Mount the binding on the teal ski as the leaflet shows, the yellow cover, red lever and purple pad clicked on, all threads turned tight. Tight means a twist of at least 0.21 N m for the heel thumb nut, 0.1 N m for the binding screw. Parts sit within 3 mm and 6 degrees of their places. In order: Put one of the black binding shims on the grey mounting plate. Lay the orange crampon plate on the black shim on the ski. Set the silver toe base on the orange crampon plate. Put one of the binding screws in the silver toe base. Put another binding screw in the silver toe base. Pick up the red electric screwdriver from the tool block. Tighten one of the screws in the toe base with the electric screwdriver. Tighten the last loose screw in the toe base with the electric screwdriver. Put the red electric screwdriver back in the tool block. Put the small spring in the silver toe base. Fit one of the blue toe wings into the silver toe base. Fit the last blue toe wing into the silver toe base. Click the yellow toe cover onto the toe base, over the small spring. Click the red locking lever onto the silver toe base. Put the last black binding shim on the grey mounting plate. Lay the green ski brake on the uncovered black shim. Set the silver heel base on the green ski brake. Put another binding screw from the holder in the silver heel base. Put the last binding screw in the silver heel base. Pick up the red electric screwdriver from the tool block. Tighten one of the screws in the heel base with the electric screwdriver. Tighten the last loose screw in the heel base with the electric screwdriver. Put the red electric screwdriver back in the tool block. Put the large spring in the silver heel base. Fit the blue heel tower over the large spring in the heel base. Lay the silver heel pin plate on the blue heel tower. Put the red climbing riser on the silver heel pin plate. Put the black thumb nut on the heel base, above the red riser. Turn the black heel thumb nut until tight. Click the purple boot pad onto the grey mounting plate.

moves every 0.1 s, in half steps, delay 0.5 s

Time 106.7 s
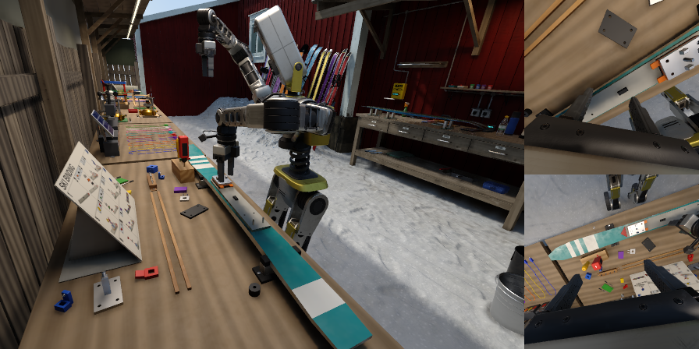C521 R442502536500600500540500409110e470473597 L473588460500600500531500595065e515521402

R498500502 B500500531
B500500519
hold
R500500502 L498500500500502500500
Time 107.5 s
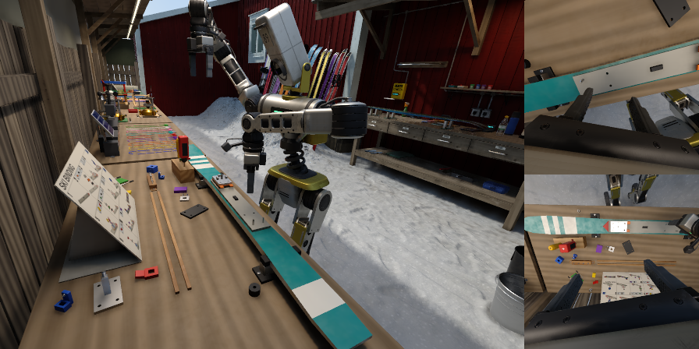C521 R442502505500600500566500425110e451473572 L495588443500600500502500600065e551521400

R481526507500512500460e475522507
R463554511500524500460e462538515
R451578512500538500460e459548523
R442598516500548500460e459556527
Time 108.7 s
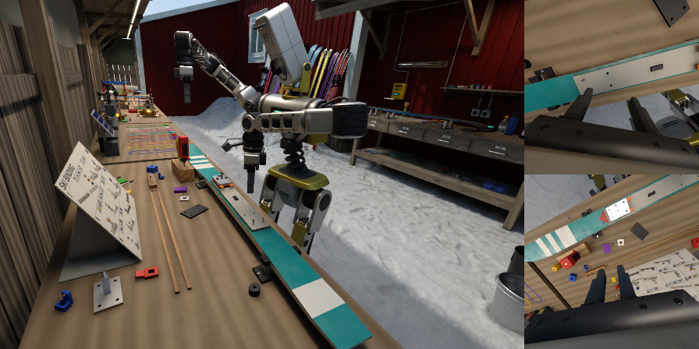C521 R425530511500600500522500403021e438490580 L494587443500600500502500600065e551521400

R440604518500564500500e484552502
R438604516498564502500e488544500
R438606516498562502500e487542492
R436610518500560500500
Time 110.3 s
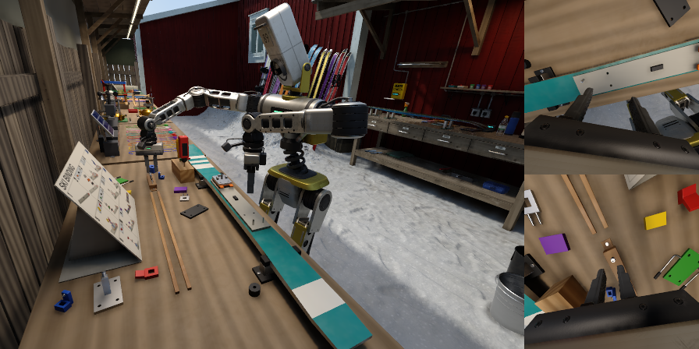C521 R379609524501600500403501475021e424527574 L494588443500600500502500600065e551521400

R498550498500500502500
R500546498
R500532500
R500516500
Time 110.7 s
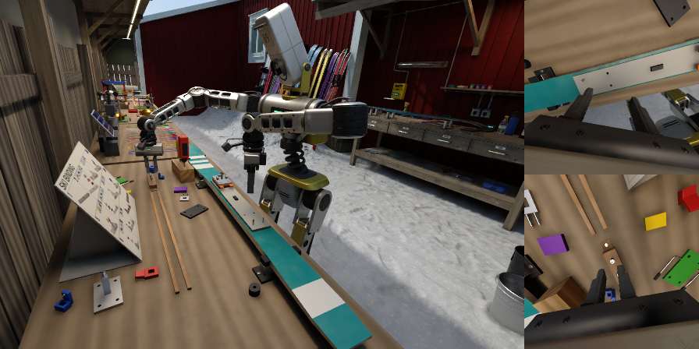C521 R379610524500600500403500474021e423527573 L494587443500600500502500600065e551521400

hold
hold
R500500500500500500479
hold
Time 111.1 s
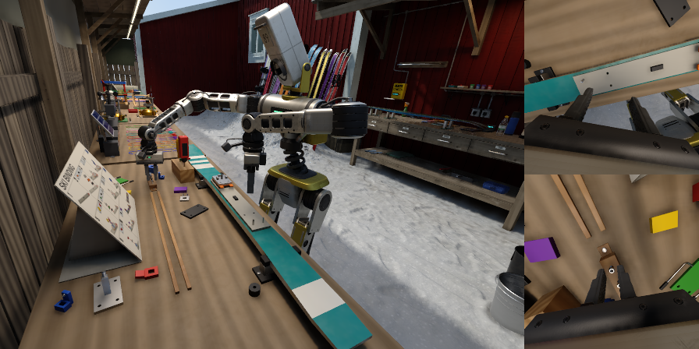C521 R378620523500600500403500474021e423532570 L494588443500600500502500600065e551521400

hold
hold
hold
hold
R500496500
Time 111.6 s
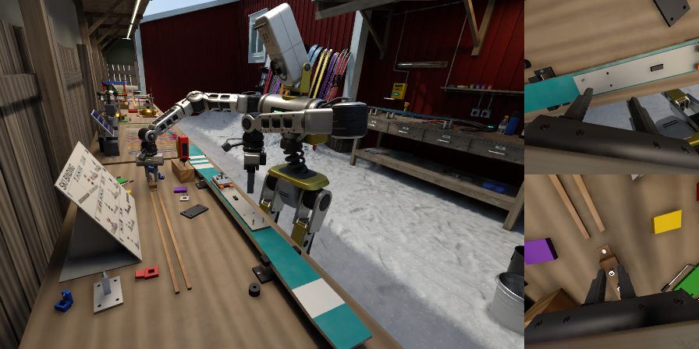C521 R378621523500600500403500474010e422532570 L494588443500600500502500600065e551521400

R500488500
R500476500
R502466500
R515450494500496500500
R537438489500490498500
R570436477500482500500
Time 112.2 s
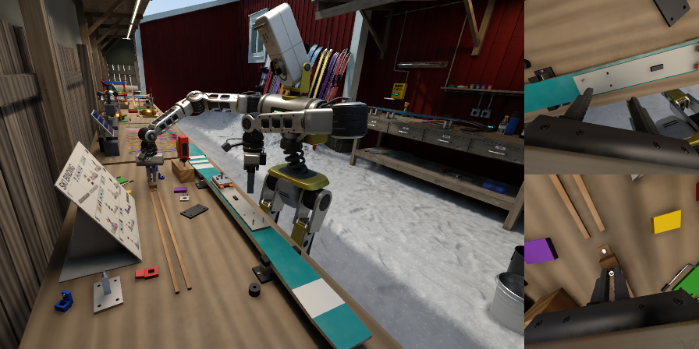C521 R378620523500600500403500474010e423532570 L494588443500600500502500600065e551521400

R601442467500476500500
R618450463502470500500
R622456460502468498500
R624462460500468498500
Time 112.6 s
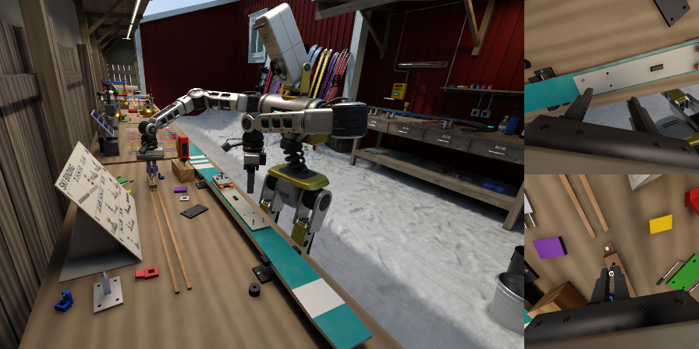C521 R381611522499600500404499472010e423529573 L494588443500600500502500600065e551521400

R626468460500466498500
R628474459500466498500
R630478457500466498500
R630486457500468498500e488478437
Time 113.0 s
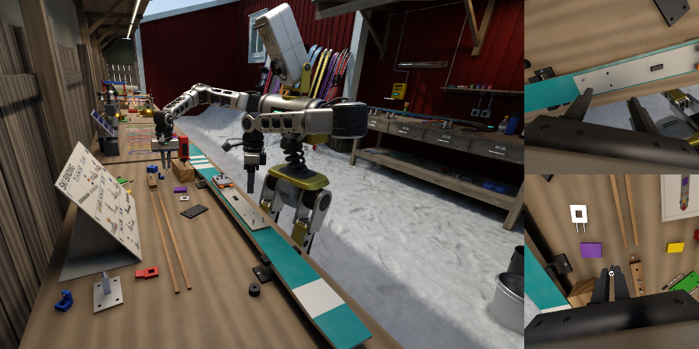C521 R405598514499600500412499452010e426522580 L494588443500600500502500600065e551521400

R628494457500470498500e489474417
R618506461500474498500
R601518467500478498500
R570524477500484498500
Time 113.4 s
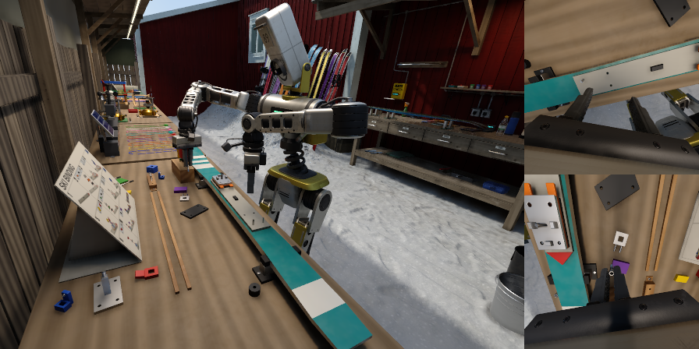C521 R429593506499600500425499434010e425520578 L494588443500600500502500600065e551521400

R539524487500490498500
R518514496
R504506499
hold
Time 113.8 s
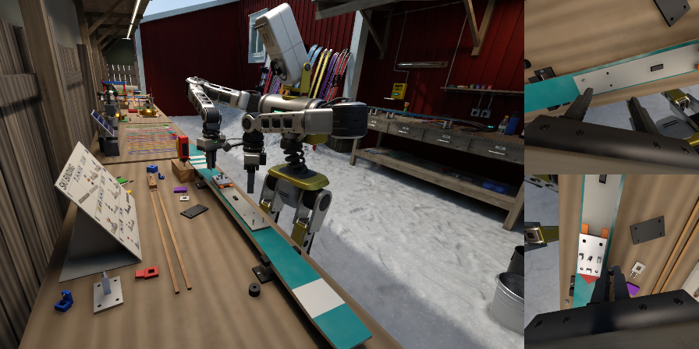C521 R454592498499600500440499420010e423516562 L494588443500600500502500600065e551521400

hold
R500508498500500502500
R500514498
R500518498
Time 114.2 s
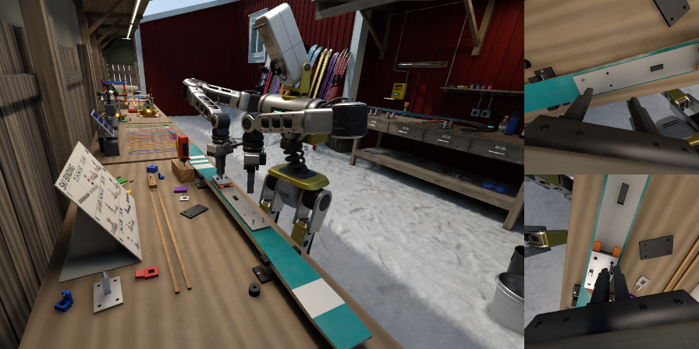C521 R462596495500600500445500416010e422517551 L494588443500600500502500600065e551521400

R500518500
R500516500
R500514500
R500510500
hold
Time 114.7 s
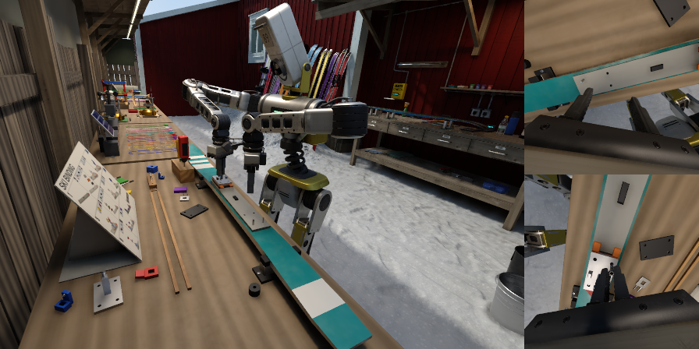C521 R462598495499600500445499416010e422518550 L494588443500600500502500600065e551521400

hold
hold
R500504498
R500508498
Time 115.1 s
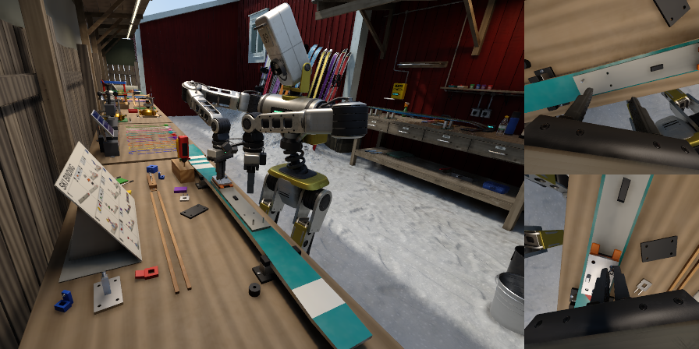C521 R462601495499600500445499416010e422520549 L494588443500600500502500600065e551521400

R500512500
R500512502
R500510500
R500508500
hold
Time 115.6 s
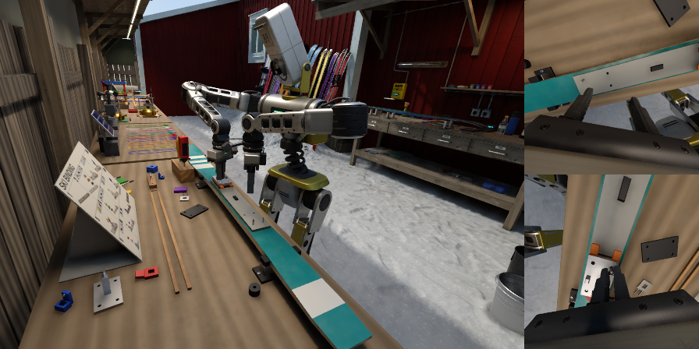C521 R462602495499600500445499416010e422521549 L494588443500600500502500600065e551521400

hold
R500502500500500500510
R500502500500500500509
R500500500
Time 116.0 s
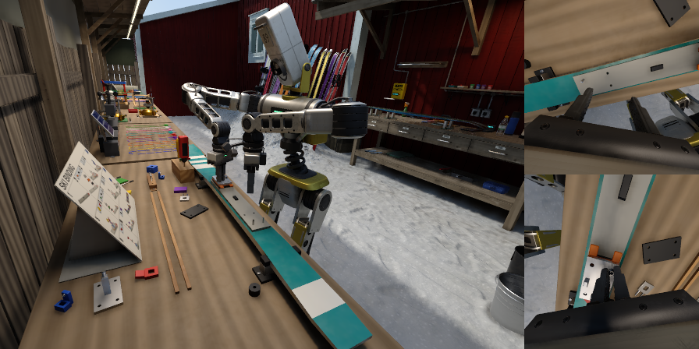C521 R462605495499600500445499416010e422522548 L494588443500600500502500600065e551521400

R500492500
R496484501498502500500
R469472512498508500500e501480538
R437466526500514500500e503478568
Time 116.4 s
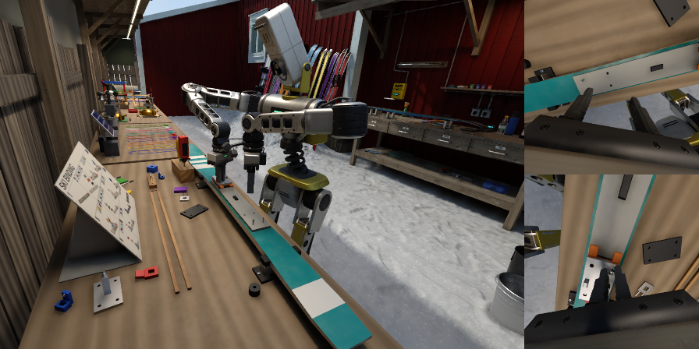C521 R462605495499600500445499416020e422522548 L494588443500600500502500600065e551521400

R406478540500522500500e505492598
R385494549500526500503e510508606
R376506552502530500500e514512593
R376512552502532500500
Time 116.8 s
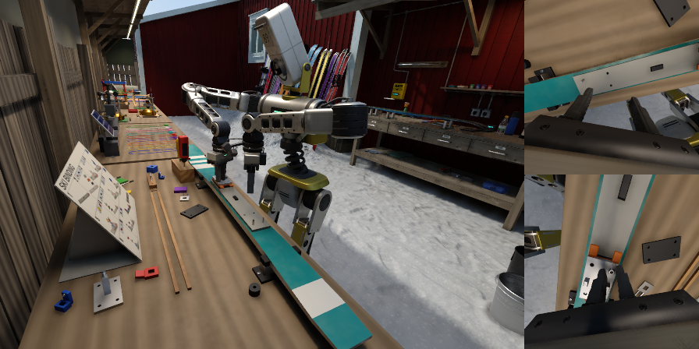C521 R461603495499600499445499417019e422522549 L494588443500600500502500600065e551521400

R375514550500532500500
R375516550500532500500
R376518552500532500500
R378520552500532500500
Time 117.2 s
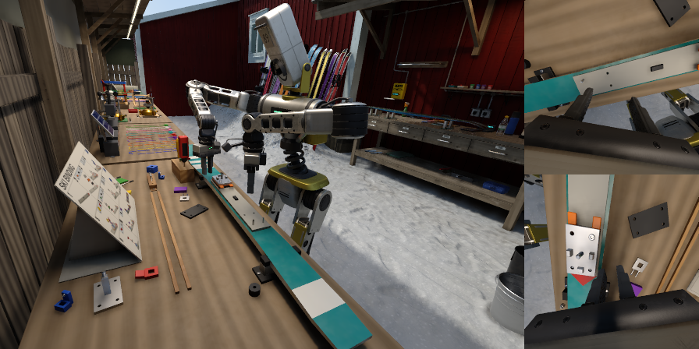C521 R443599503499600499433499426022e423520568 L494587443500600500502500600065e551521400

R377520550500530502500e498508496
R379520548502528502500e494504485
R391518544500524502500e489508475
R406516538500520502500e491508475
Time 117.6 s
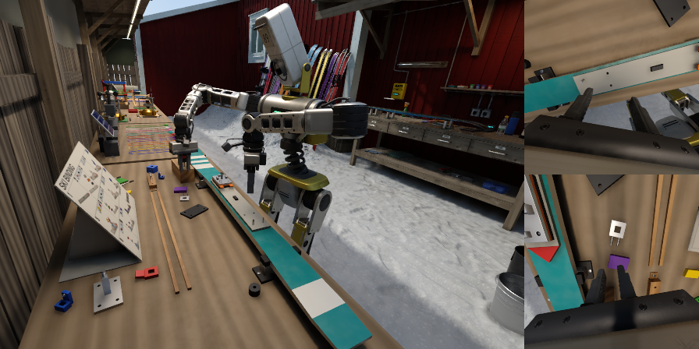C521 R413602516500600500416500446022e427524584 L494587443500600500502500600065e551521400

R433510525500514502500
R459504513500508500500
R483500506
hold
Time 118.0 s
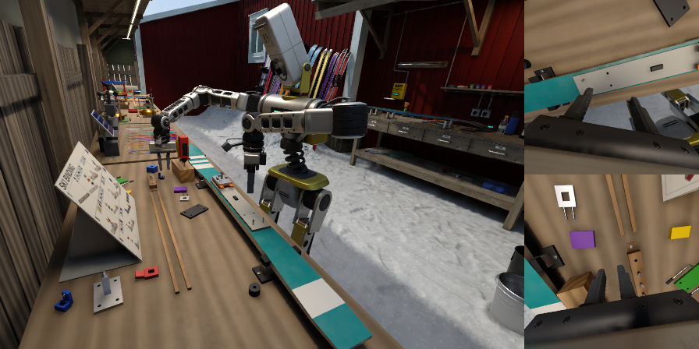C521 R387606527500600500406500466022e426526582 L494587443500600500502500600065e551521400

R500500500500500502500
hold
hold
R499512496
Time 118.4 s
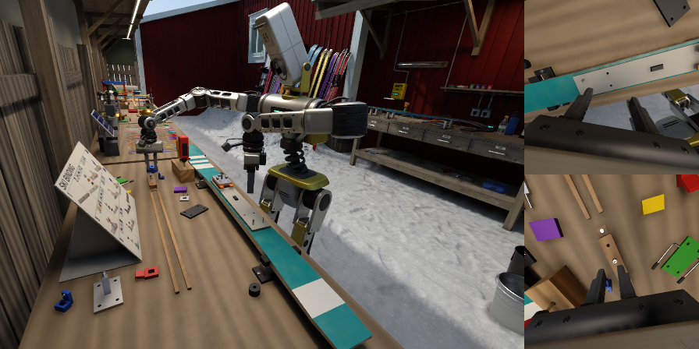C521 R375608532500600500403500474022e425527578 L494588443500600500502500600065e551521400

R497526494
R497544494
R499552496
R500548500
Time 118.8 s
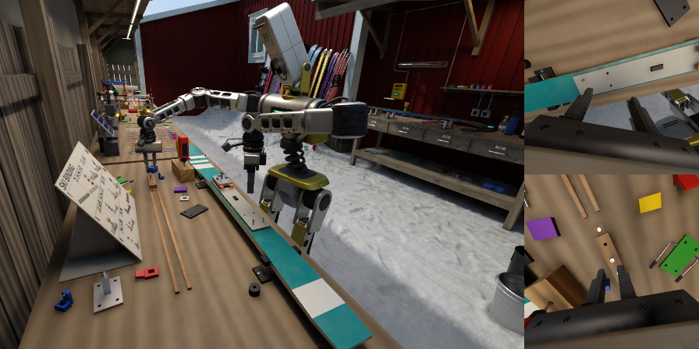C521 R375608532500600500403500474022e425528578 L494588443500600500502500600065e551521400

R500534500
R500516500
hold
hold
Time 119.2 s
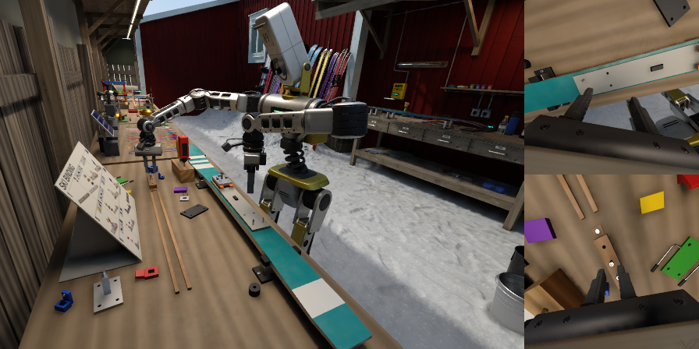C521 R374615531500600500403500474022e424531575 L494588443500600500502500600065e551521400

R500500500500500500479
hold
hold
hold
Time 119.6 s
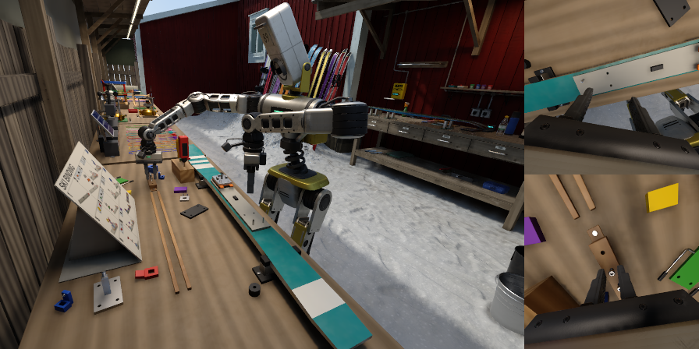C521 R374621531500600500403500474022e423533573 L494588443500600500502500600065e551521400

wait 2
R500496500
R500492500
R500484500
R500476500
R502462500
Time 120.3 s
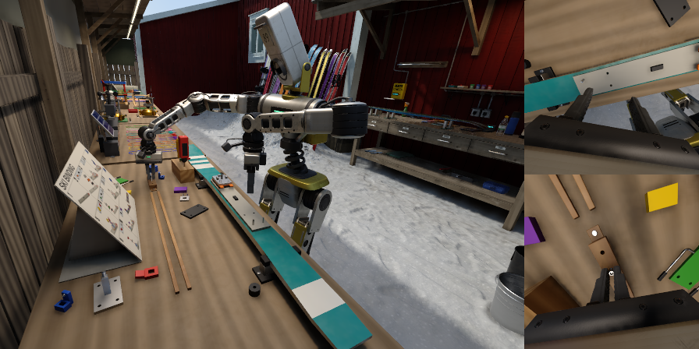C521 R374621531500600500403500474010e423533573 L494588443500600500502500600065e551521400

R510452497500496500500
R545438486500482500500
R583428473502470498500
R606430464502462500500e518470542
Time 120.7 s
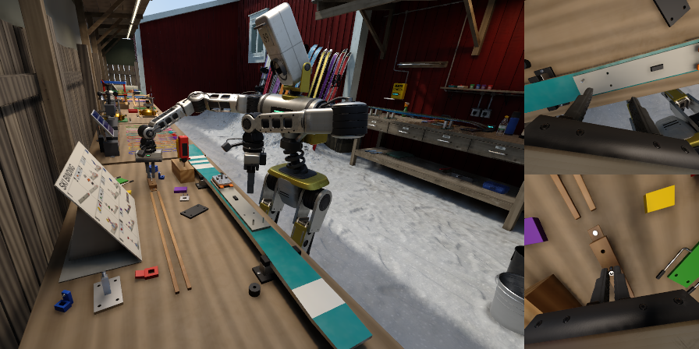C521 R374618531500600500403500474010e423532574 L494588443500600500502500600065e551521400

R614440463500458500500e517478536
R620448462500456498500e513480526
R622452460500454498500
R622458460500452498500
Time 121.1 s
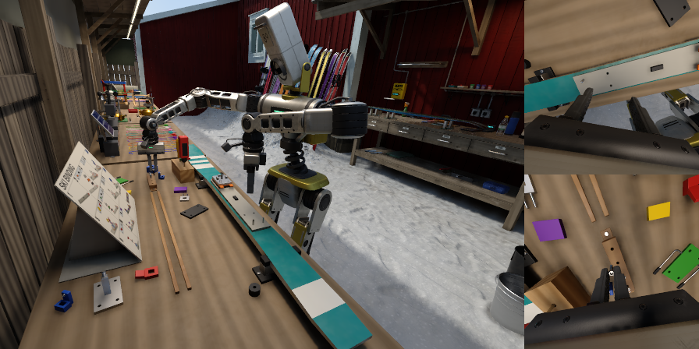C521 R381607529499600500406499466010e425528579 L494588443500600500502500600065e551521400

R624464460500452498500
R626470460502452498500
R626476458502450498500e485470449
R628484457500452498500
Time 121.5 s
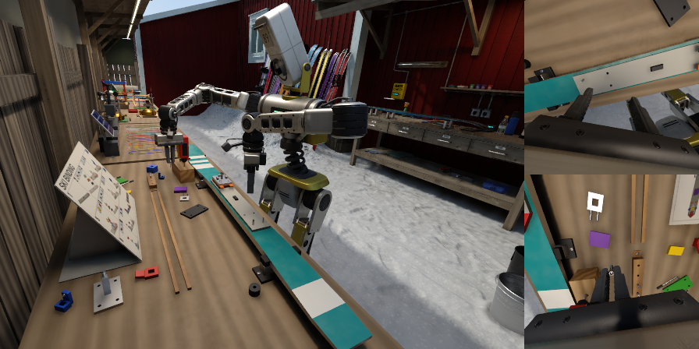C521 R408593520499600500424499436010e429522587 L494587443500600500502500600065e551521400

R628494457500454498500
R624510460500458498500
R616526463500462498500
R593542470500468498500
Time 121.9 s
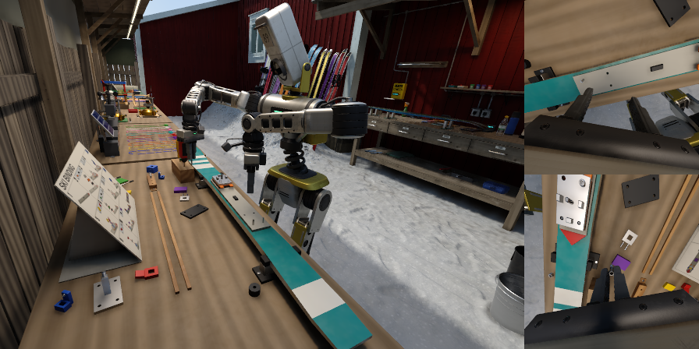C521 R434586511499600500451499413010e427518581 L494588443500600500502500600065e551521400

R566548477499476496500e497512416
R539542489499484496500
R519530493500490498500
R508516499500496500500
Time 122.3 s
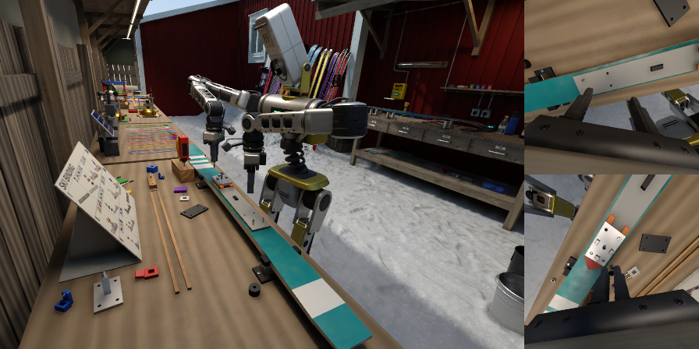C521 R460588502499600500480499402010e423513562 L494587443500600500502500600065e551521400

R502504500
hold
hold
R500496498498500500500
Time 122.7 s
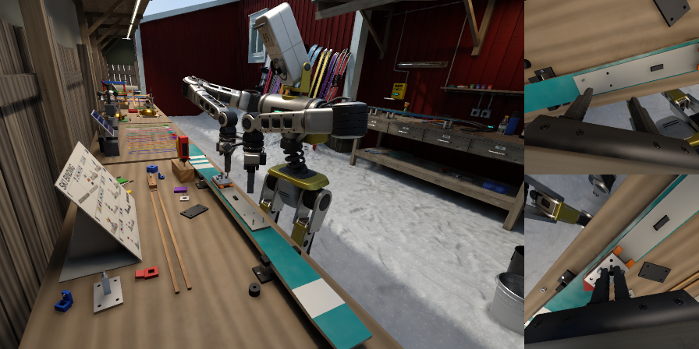C521 R470596499500600500494500400010e423516549 L494588443500600500502500600065e551521400

R500494498496500501500
R500502500
R500512500
R500520500
R500520500
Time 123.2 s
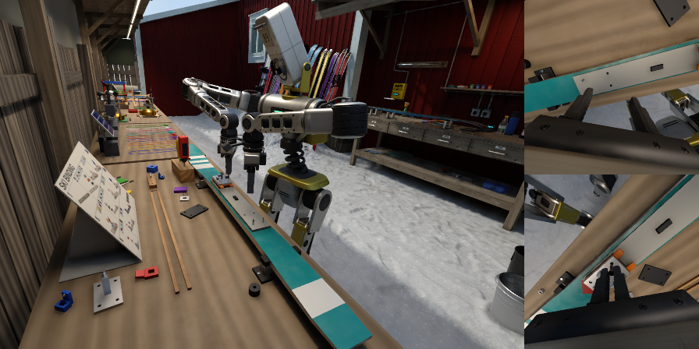C521 R470597499500600500494500400010e423516548 L494588443500600500502500600065e551521400

R500520500
R500518500
hold
R500504500
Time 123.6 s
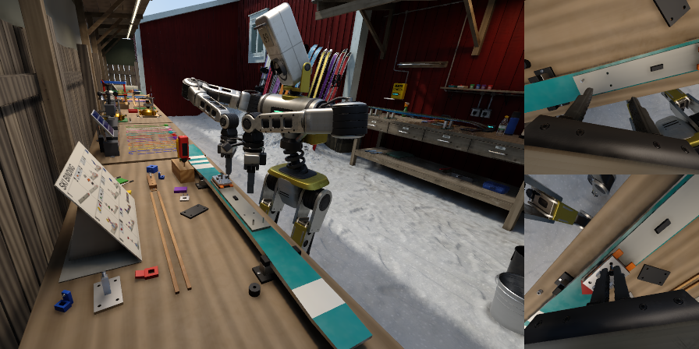C521 R470598499500600498494498400010e423518548 L494588443500600500502500600065e551521400

hold
hold
R502500500
R502502500
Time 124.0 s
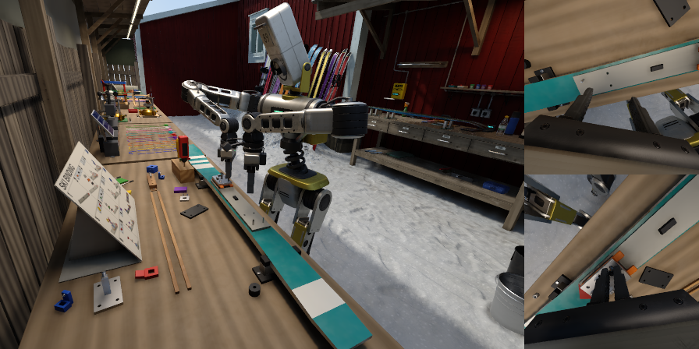C521 R470601499500600498494498400010e422520548 L494588443500600500502500600065e551521400

R500504500
R500506500
R500510502
R500512502
R500512500
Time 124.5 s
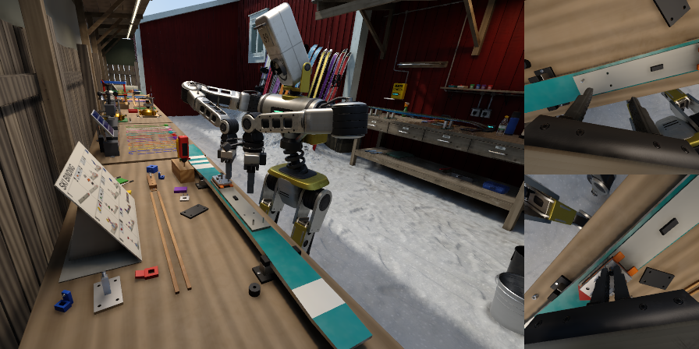C521 R470602499500600498494498400010e422520547 L494588443500600500502500600065e551521400

R500508500
hold
hold
R500502500500500500510
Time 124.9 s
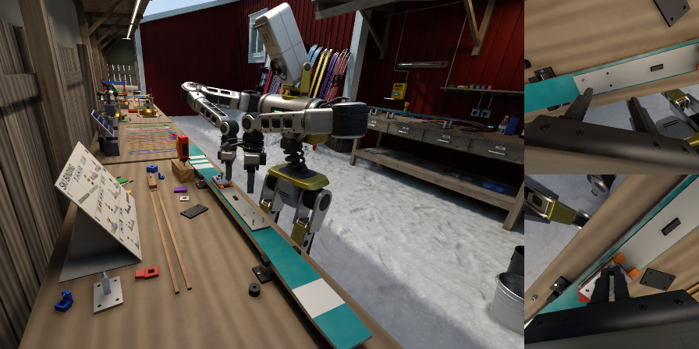C521 R470604499500600498494498400010e422521547 L494588443500600500502500600065e551521400

R500502500500500500509
hold
hold
R500496500
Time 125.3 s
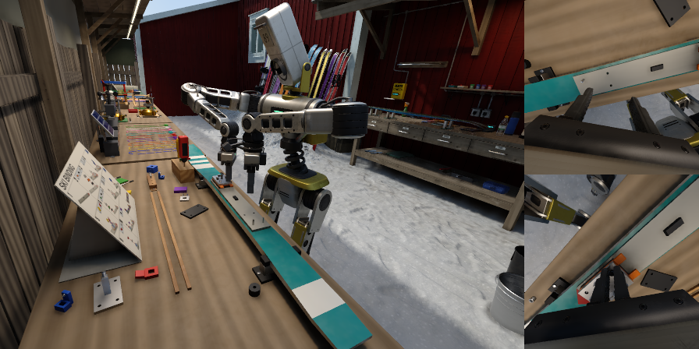C521 R470605499500600498494498400010e422522547 L494588443500600500502500600065e551521400

R500490500
R489476507500504500500
R473460524500512500500
R449448545500522500500e505468598
R430440564500532502500
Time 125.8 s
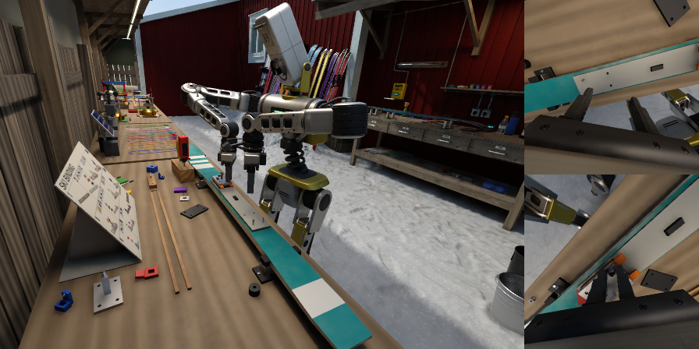C521 R470605499500600498494498400019e422522547 L494588443500600500502500600065e551521400

R417436573502538500538
R413436578502542500500
R409438578502546500500
R409440578502546500500
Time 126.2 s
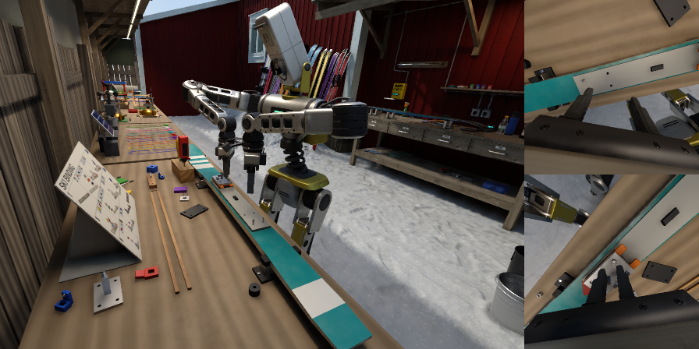C521 R466599503500600498488498401019e422519552 L494588443500600500502500600065e551521400

R408442580502546500500
R408444580502546500500
R406448583504546499500
R404450583504544499500
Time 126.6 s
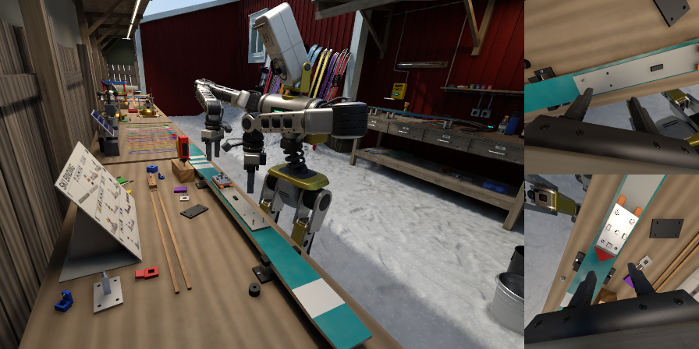C521 R446583520499600498456498410057e431520591 L494588443500600500502500600065e551521400

R411460576504538501500
R422472567502530502500
R440484552502522502500
R460496535502514500500
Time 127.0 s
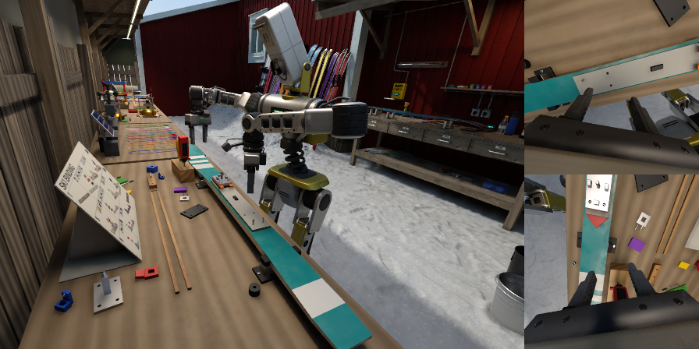C521 R427571537500600498429499429057e443529608 L494588443500600500502500600065e551521400

R478502517502508502500
R491504507
hold
hold
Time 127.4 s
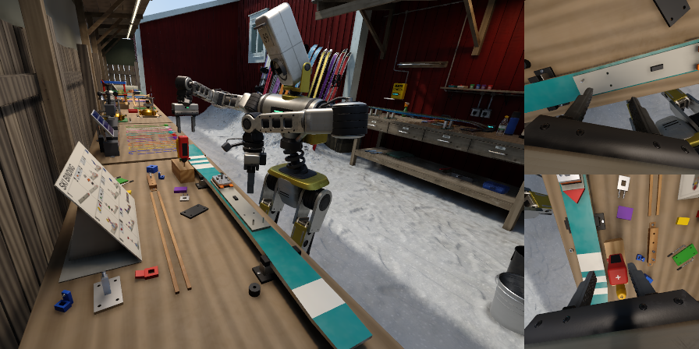C521 R412565551500600499416500446057e446532611 L494588443500600500502500600065e551521400

hold
R500512498
R498528498
R498542500
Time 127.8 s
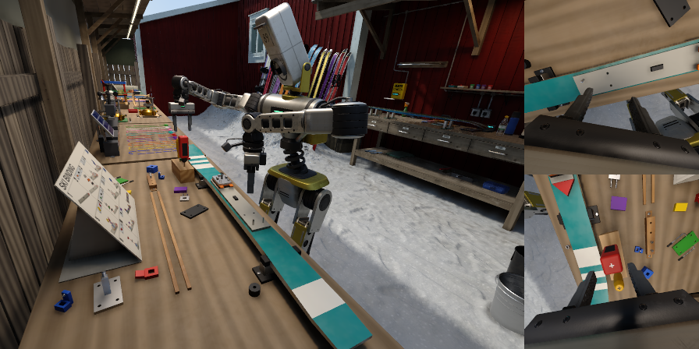C521 R408566554500600500413500450057e447532612 L494587443500600500502500600065e551521400

R500550500
R502556500
R502554500
R500544500
R498534500
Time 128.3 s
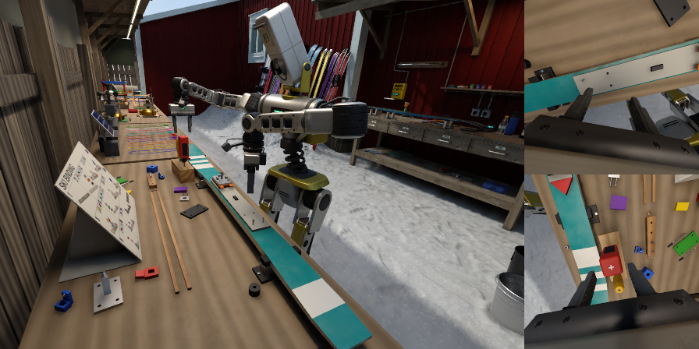C521 R408568554500600500413500450057e447533612 L494588443500600500502500600065e551521400

R498518500
R500506500
hold
R500500500500498498460
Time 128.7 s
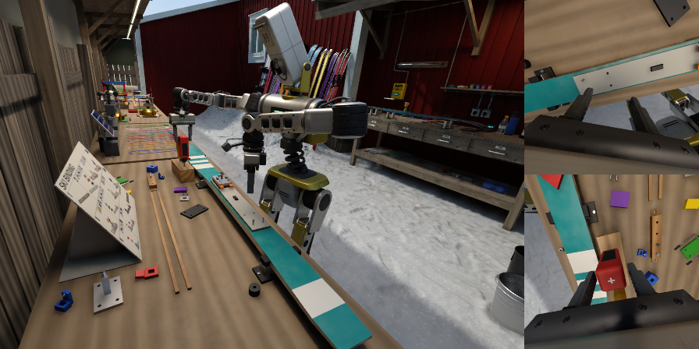C521 R408581554500600500413500450057e449534613 L494588443500600500502500600065e551521400

R500500500500498498460
R500500500500500500460
R500500500500500500490
R500500500500500500490
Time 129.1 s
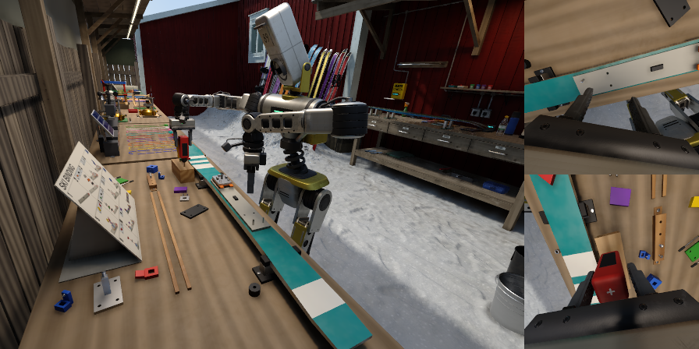C521 R408584554499600500413500450057e449534613 L494588443500600500502500600065e551521400

R500500500500500500490
hold
hold
hold
hold
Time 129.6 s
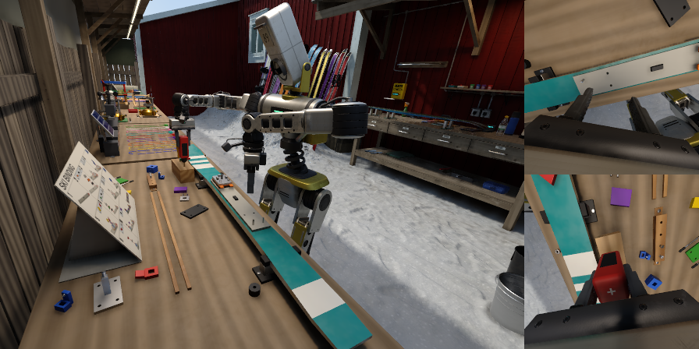C521 R408584554500600500414500450042e449534613 L494588443500600500502500600065e551521400

R500494500
R500486500
R500474500
R500462500
R500446500
R500436500
R502430500
R507430491500498500500
